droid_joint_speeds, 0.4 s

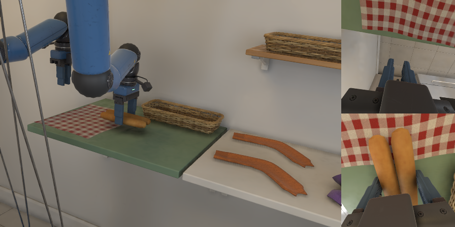R joints -18 6 94 0 -100 -75, 457 -95 818, 0 -1 -100, 100 5 0, 72. L joints -1 8 104 0 -112 -88, 478 209 888, 0 0 -100, -100 -1 0, 20. Torso joints 717. Base. Camera -545 -754 1234, 86 41 -31, 46 -88 10

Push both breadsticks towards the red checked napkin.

[-0.49, 0.25, -0.31, 0.00, 0.05, 0.54, 0.26, 0.00, 0.00, 0.00, 0.00, 0.00, 0.00, 0.79, 0.000, 0.000, 0.000, 0.000]
